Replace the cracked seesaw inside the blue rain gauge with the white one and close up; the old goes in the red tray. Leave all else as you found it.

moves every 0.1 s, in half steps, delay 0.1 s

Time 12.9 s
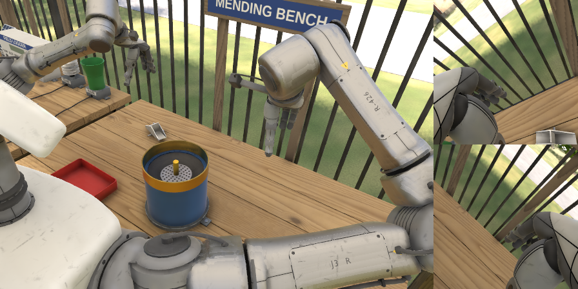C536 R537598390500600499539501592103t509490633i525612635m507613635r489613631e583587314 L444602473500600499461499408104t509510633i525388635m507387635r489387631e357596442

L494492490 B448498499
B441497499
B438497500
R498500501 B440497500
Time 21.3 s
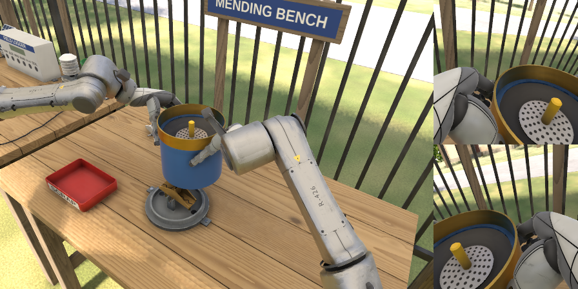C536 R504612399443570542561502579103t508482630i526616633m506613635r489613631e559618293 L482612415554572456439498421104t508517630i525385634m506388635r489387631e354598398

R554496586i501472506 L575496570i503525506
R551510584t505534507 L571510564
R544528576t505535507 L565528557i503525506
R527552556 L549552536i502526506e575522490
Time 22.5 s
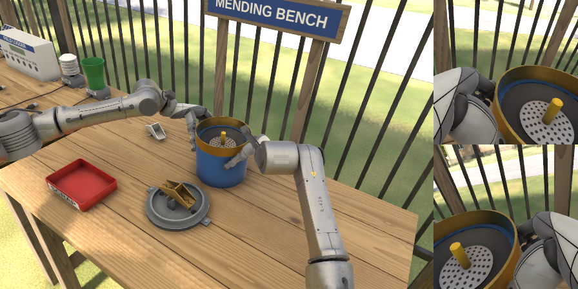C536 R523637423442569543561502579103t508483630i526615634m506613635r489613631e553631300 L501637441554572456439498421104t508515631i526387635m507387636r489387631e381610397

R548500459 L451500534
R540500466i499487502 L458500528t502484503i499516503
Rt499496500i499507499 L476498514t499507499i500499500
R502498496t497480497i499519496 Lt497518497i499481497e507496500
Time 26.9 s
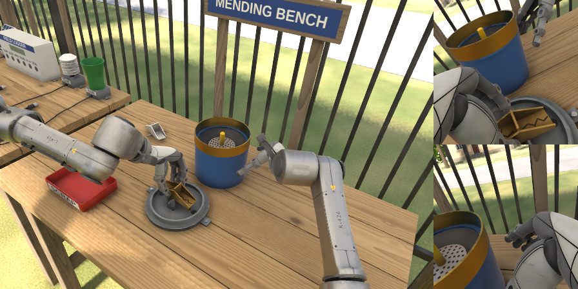C536 R532638416442569543561502579103t509490633i525612635m506613635r489613631e556632293 L479644393518597487444499417029t514475634i525430635m506429635r489430632e368600399

L497452499500502500500t502478494i499511497m500507498r500504499e499462498
L471444506500508500500t502478495e467460499
L434456514499516498500t502479495e422476498
L407480523497522495500t502478495e386496494
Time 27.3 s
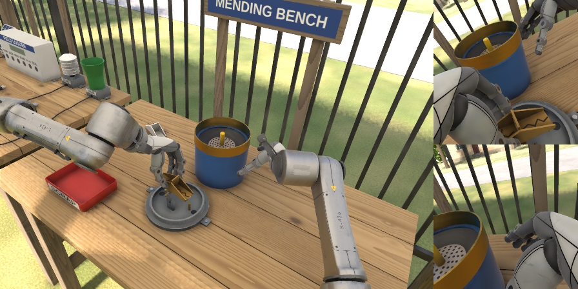C536 R532638416442569543561502579103t509490633i525612635m506613635r489613631e556632293 L476636394518597486441499419029t514474634i525429635m507429635r489430632e365594398

L395500528495526496500t502478494
L393510527493528497500t502478494
L393510525493528497500t502478494
L393510525495526496500t502478494
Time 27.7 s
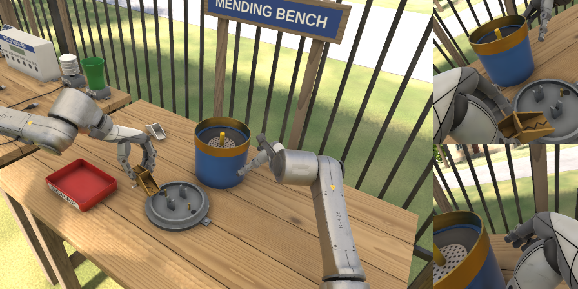C536 R532638417442569543561502579103t509490633i525612635m506613635r489613631e556632293 L454636399517596479427499432029t514474634i525429635m507429635r489430632e340594395

L393512527495526496500t502478494
L393512527496526498500t502478494
L394512526496528498500t502478494e418482453
L396512525495528499500t502478494
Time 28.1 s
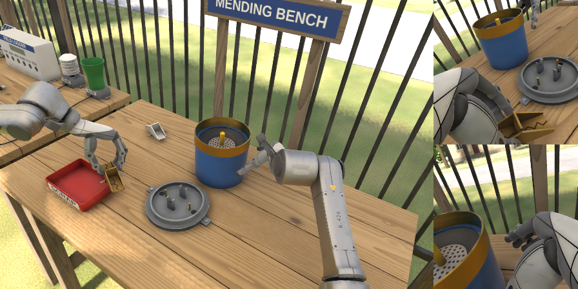C536 R532638417442569543561502579103t509490633i525612635m506613635r489613631e556632293 L432638404516595474415500447029t514474634i525429635m507429635r489430632e317593386

L397512527493526497500t502478494
R499498498 L419526521496520498500t502478494m500506498
L447550513497514499500t502478494
L474556504t502478494
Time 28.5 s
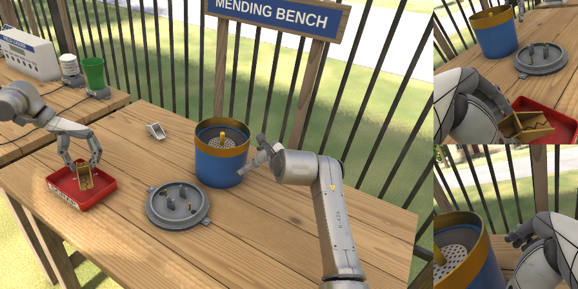C536 R532637416442569543561502579103t509490633i525612635m506613635r489613631e556632293 L413643409513594469407501462029t514474634i525429635m507429635r489430632e304591377

L491548501t502478494
L499528498t502478494
Lt502478494
Lt502478494
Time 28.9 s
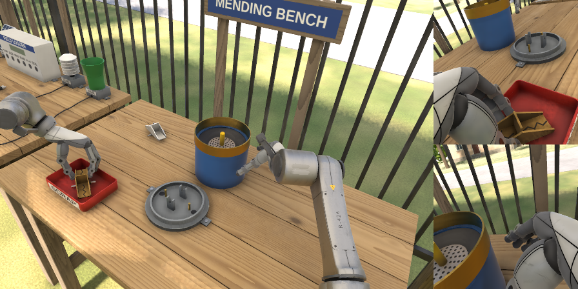C536 R532637416442569543561502579103t509490633i525612635m506613635r489613631e556632293 L411650410513594469407501464029t514475634i525429635m507430635r489430631e303595376

Lt502478494r499503499
Lt502480495i499510497r499502499
L498512497t501491498i499505499m500502499r500501500
Lt500501500i500499500m500499500r500499500
hold
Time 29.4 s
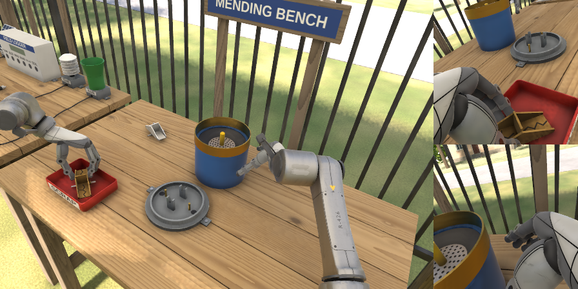C536 R532637416442569543561502579103t509490633i525612635m506613635r489613631e556632293 L411651410513594470407502464030t514475634i525429635m507429635r490430631e303595376

Li500499500m500499500r500498500
Lt500499500i500499500m500499500
L498508497t500501500i500498500m500498500r499496501
L500490496t499504500i500493500m500493500r499490501
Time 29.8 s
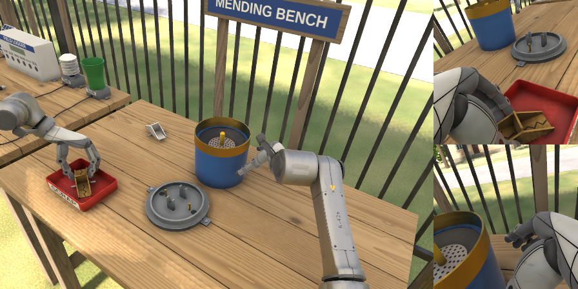C536 R532637416442569543561502579103t509490633i525612635m506613635r489613631e556632293 L411651410513594470407502464033t514477634i525428635m507428635r490430630e303595376

L502464499t499508499i500490500m500490500r498485501
L516448518500498504500t499509499i500489500m500488500r499482501
L532448546509496507500t499508500i500490500m500489500r499489500e545484531
L546466568513494506500t499503500r500495500
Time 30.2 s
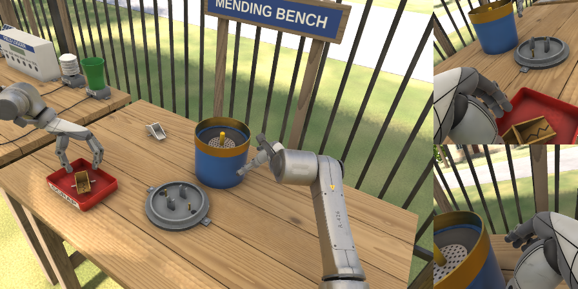C536 R532637416442569543561502579103t509490633i525612635m506613635r489613631e556632293 L413644413512595470407499463053t513485634i525416635m507416635r489413632e304593377

L553486580514490508500
L555498584517490509500
L556500585518490510500
L556500585520490509500e581502538
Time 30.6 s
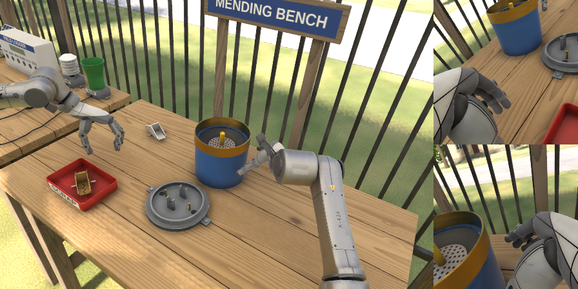C536 R532638417442569543561502579103t509490633i525612635m506613635r489613631e556632293 L423641431507598480410498457060t512488634i525412635m507411635r489410631e317593386

L555498584519490508500
L555498584519490508500
L556500585520490509500
L556502585520490509500
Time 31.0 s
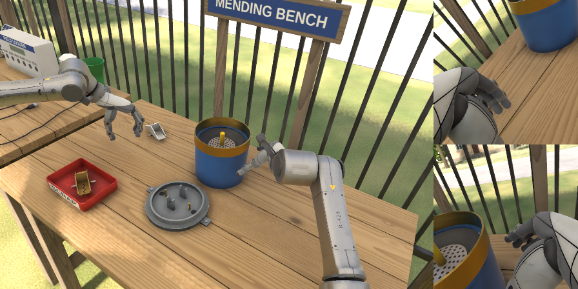C536 R532637416442569543561502579103t509490633i525612635m506613635r489613631e556632293 L435641450502600492413497451060t512487634i525412635m507411635r489410631e335593394

L556500585521490508500
L553500585520490506500
L551500581519490508500e609500507
L543500568516492507500e599502501
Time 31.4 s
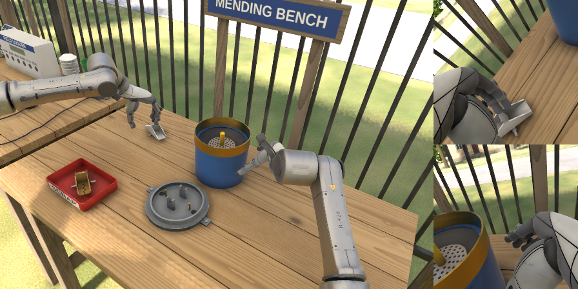C536 R532638416442569543561502579103t509490633i525612635m506613635r489613631e556632293 L446642469496600503417498444060t512487634i525412635m507411635r489410631e355595398

L533498550515494505500e581504498
L518500529e556508499
L504500511505498501500
hold
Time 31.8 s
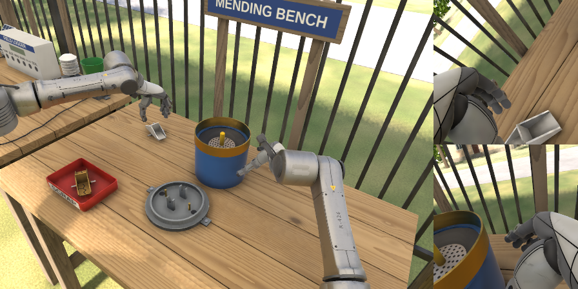C536 R532638416442569543561502579103t509490633i525612635m506613635r489613631e556632293 L452642478492599510419499442060t512487634i525412635m507411635r489410631e371595398

hold
hold
hold
L498516497t500498500i500501500m500501500r500501500
